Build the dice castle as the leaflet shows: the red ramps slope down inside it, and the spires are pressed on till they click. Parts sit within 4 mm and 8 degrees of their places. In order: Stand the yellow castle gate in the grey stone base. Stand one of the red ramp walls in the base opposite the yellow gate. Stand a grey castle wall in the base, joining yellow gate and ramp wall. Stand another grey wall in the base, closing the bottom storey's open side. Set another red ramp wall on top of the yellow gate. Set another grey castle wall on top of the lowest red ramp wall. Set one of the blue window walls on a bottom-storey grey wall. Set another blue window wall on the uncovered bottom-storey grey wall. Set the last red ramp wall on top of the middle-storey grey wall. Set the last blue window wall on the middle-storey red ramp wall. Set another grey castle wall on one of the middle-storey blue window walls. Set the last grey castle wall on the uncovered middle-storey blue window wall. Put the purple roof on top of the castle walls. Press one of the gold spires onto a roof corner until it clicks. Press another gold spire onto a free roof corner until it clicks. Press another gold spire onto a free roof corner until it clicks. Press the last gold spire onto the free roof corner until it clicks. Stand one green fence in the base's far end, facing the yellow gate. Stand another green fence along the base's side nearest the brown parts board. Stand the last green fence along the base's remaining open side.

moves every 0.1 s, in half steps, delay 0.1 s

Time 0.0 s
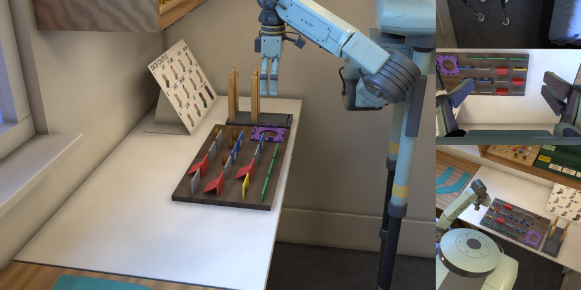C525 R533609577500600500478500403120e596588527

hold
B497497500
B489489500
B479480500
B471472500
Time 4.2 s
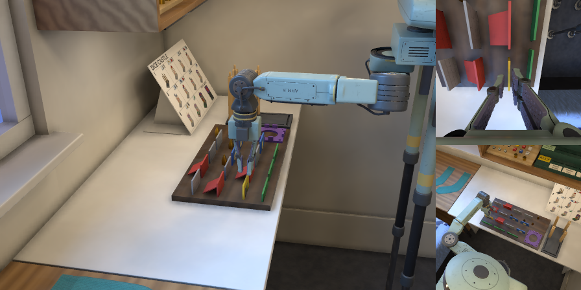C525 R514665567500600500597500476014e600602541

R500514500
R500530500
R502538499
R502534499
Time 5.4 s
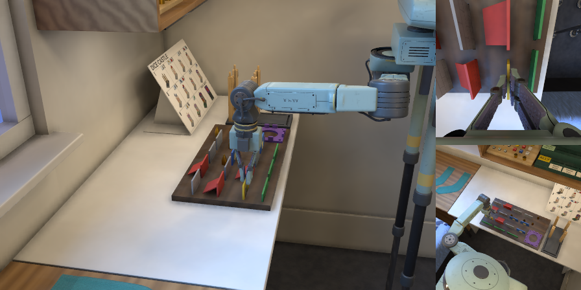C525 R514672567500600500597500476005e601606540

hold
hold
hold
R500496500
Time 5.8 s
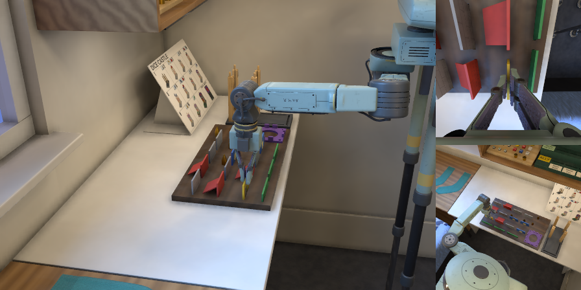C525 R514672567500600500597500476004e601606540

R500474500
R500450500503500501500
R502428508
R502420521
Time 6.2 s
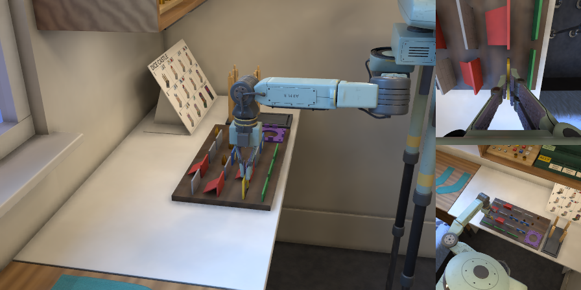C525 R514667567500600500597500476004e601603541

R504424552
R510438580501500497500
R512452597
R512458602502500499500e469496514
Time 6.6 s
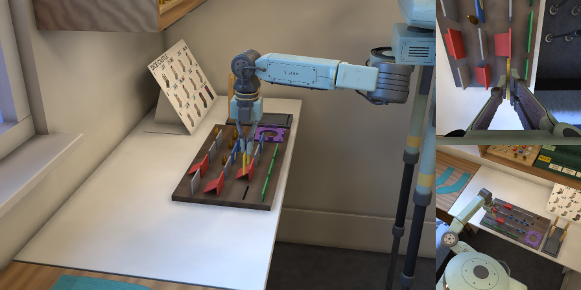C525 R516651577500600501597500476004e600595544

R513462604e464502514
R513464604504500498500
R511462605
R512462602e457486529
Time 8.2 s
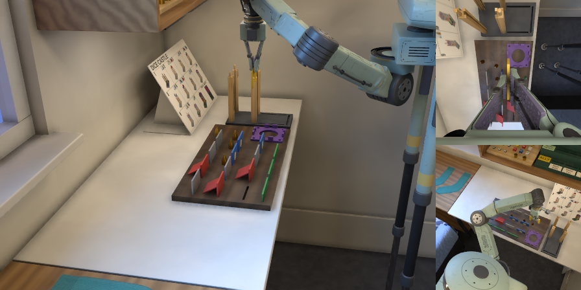C525 R527618665502600505597500477004e561583583

R513488608e455512588
R512496611
R514502610
R514506605503500501500
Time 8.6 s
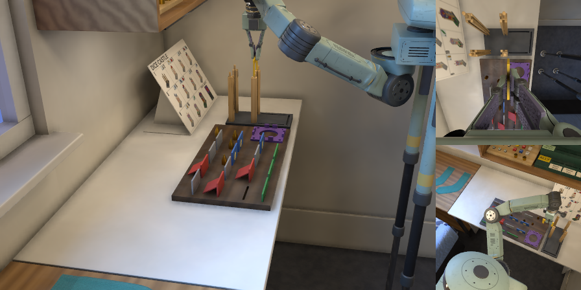C525 R530615688502600505597499477004e553583602

R510510589
R506510564
R504506534503500501500
hold
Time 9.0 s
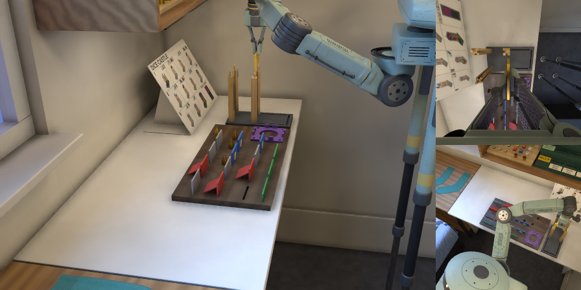C525 R533616707502600506597500477004e551582619

hold
hold
R500500500
hold
R498502501
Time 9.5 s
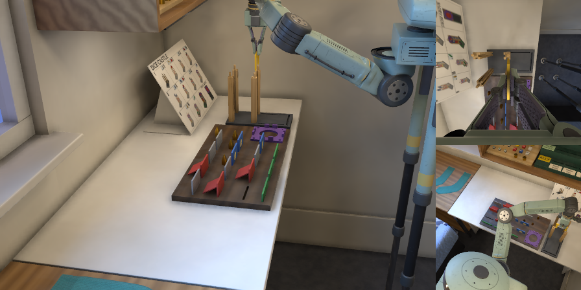C525 R533616708501600507597500477004e551582619

R495504503
R495514503
R496530502
R499536498
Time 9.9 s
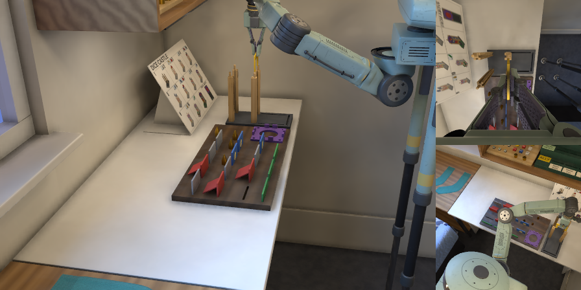C525 R532619709501600507597500477004e550583620

R500532496
R499522498496500500500
R500516504488500502500
R502510508488500504500
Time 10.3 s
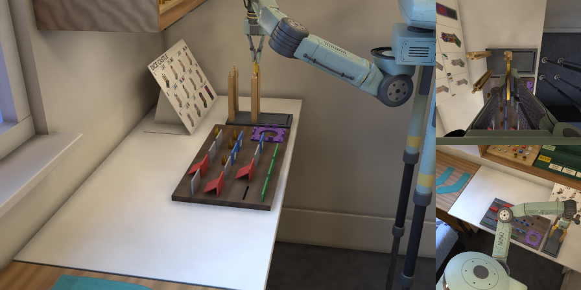C525 R532625708501600505597500477004e549585619

R500504504495500503500
R500500500498500501500
hold
hold
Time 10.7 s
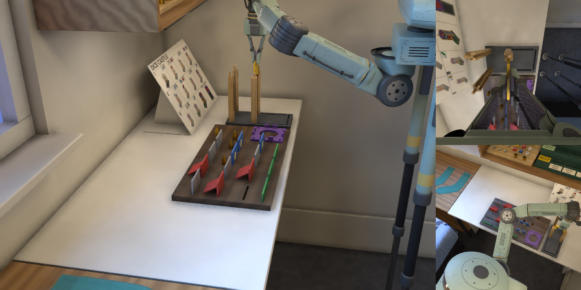C525 R532626709500600500597500477004e549585622

R500518500
R500540500
R500564500
R500582500
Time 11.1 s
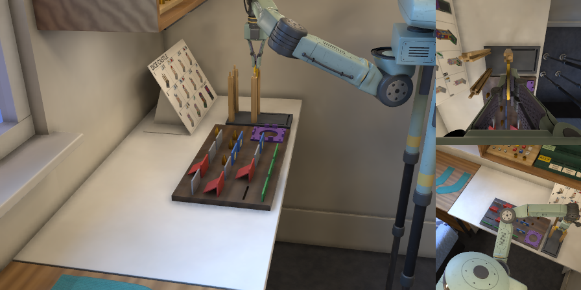C525 R532631709500600500597500477004e548586622

R500588500
R500588500
R500586500
R500586500
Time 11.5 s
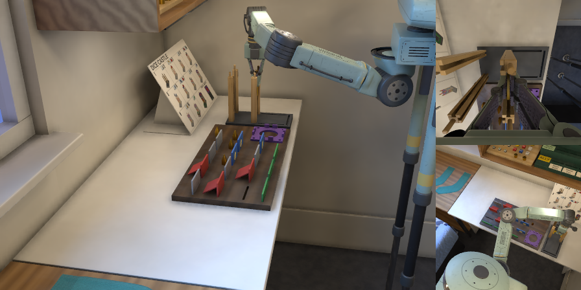C525 R532650709500600500597500477004e545594620

R500570500
R500550500
R500526500
hold
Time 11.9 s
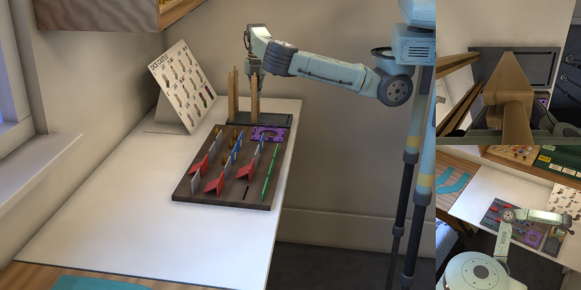C525 R532664709500600500597500477004e543601619

hold
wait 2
R510500497
R522500495
R532500492
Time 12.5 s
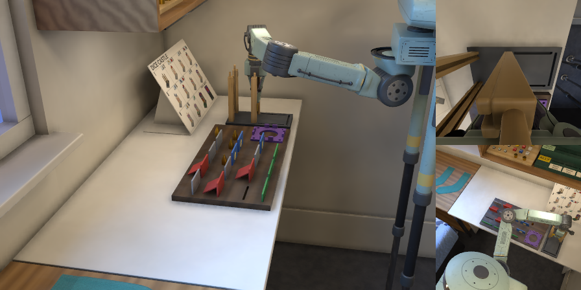C525 R532664709499600500597501478004e543601619

R535500493
R523500497
R509498500
hold
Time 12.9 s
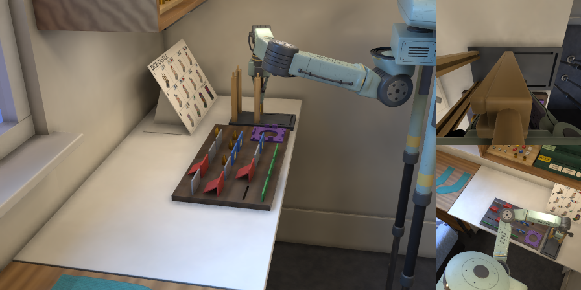C525 R536664708499600500597501478004e543600618

hold
R503500501499500498510
R504500503499500498508
R503500501
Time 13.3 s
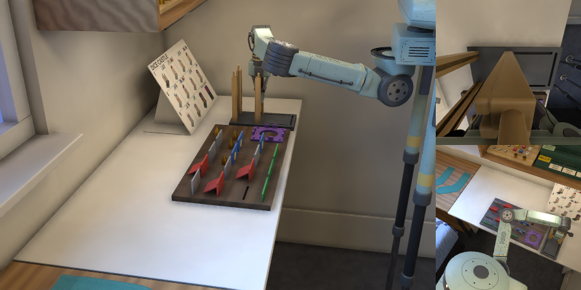C525 R536664708500600500597500477005e543600618

hold
R500496500
R501474502
R500448500
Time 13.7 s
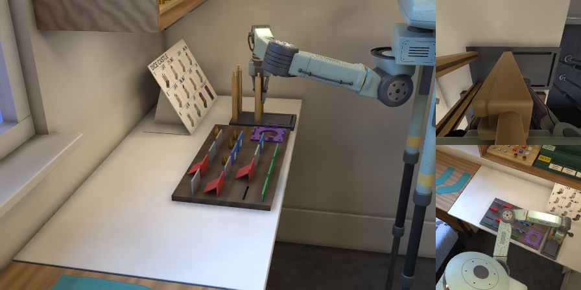C525 R536664708500600500597500477014e543600618

R500420500
R500402500
R500390500
R501394497500500500500
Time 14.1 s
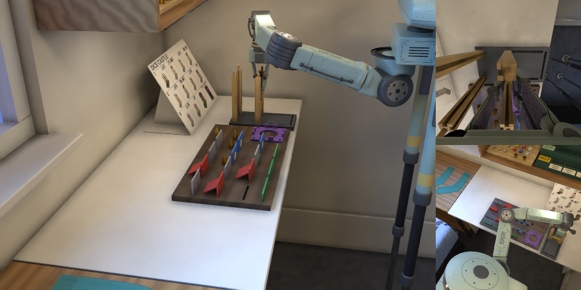C525 R536648708500600500597500477014e545593619

R500410491
R498428479
R495462446
R493492416
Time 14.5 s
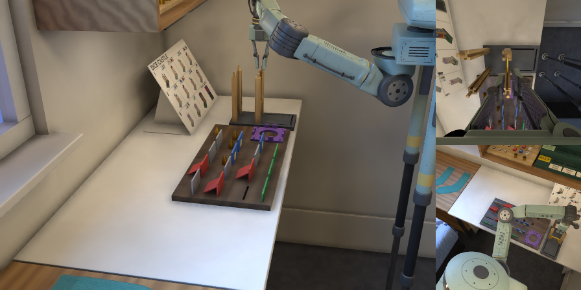C525 R536629706500600500597500477014e549585618

R492514396
R490526393
R488532394
R487536396
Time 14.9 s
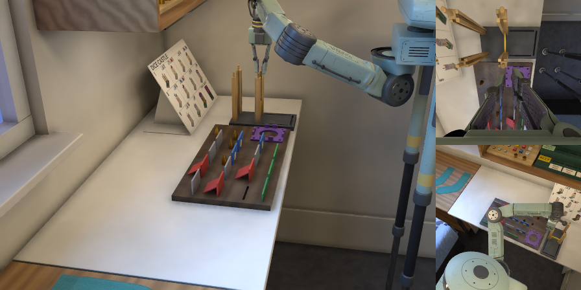C525 R534630686499600500597501478014e552587599

R486538395
R486540399499502498500
R486542399
R484542398
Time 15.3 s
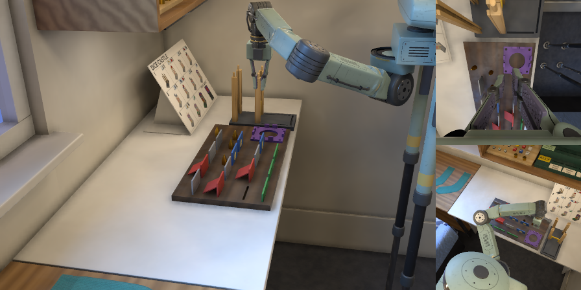C525 R531638664500600501597500477014e558594579

R485540400
R485540400
R485540397
R485540397
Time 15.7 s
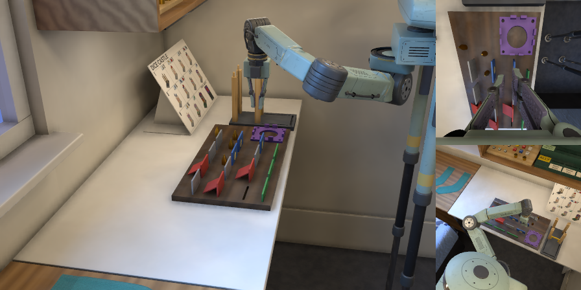C525 R528647643500600501597500477014e567602563

R487538401
R487538401
R486540399
R485542397
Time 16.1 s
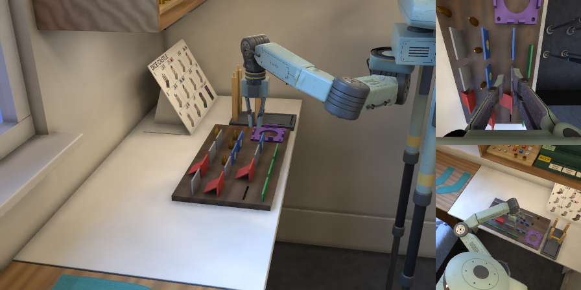C525 R525655621500600501597500476014e579610550

R487542401498502501500
R487540405
R489532418
R492524441
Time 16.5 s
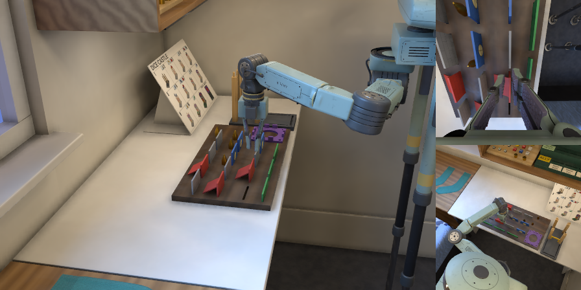C525 R522664599500600500597500476014e591617542

R494514467
hold
hold
hold
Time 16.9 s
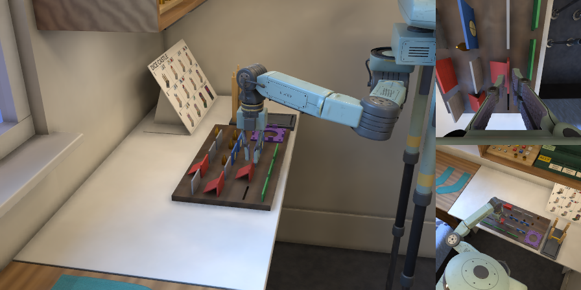C525 R520667591500600500597500476014e594619540

hold
R500508500
R500518500
R500524500
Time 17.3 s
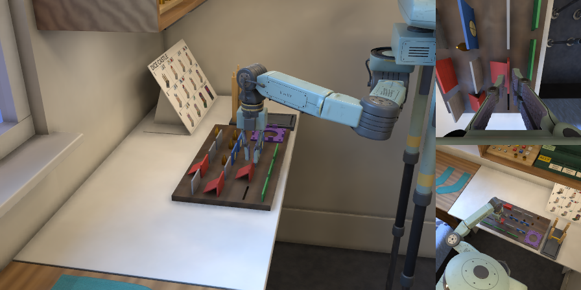C525 R520668591500600500597500476014e594619541

R500522500500500500486
R500514500
hold
hold
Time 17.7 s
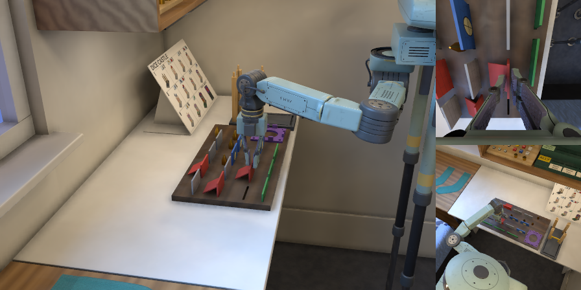C525 R520672591500600500597500476008e594621540

hold
hold
hold
hold
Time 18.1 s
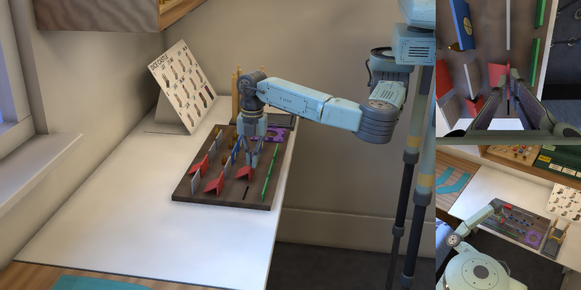C525 R520672591500600500597500476004e594621540

R500496500
R500474500
R499448503500498500500
R499424512500492500500
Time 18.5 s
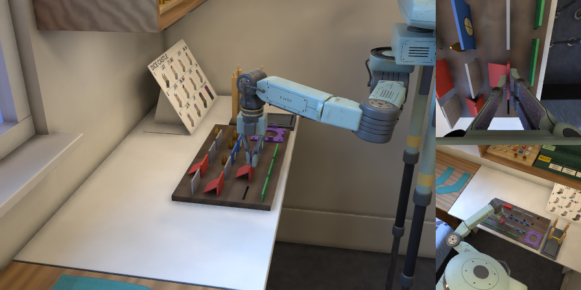C525 R520670591500600500597500476004e594620540

R499412525498482501500e491416518
R496422549498462501500e481406528
R495438573499444498500
R494454584499436498500
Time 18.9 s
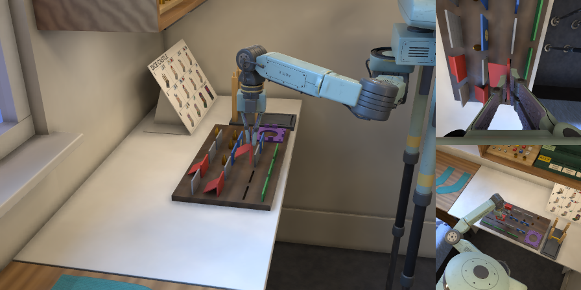C525 R520653597499600499600501491004e592605544

R495462586500434500500e451462541
R495464586500434500500e452468543
R494464584500434500500
R495462586500434500500
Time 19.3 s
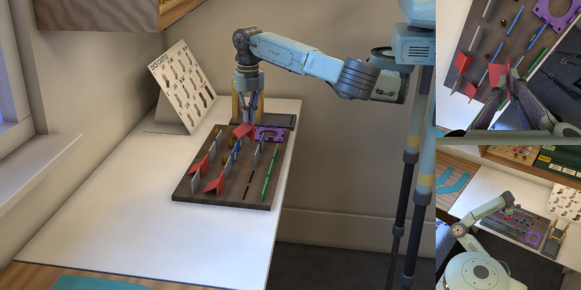C525 R519644615501600498593500537004e582595553

R494460584500434500500e459462552
R494460584500434500500e451484552
R494460584499434498500e450490555
R494458584499434498500e451492559
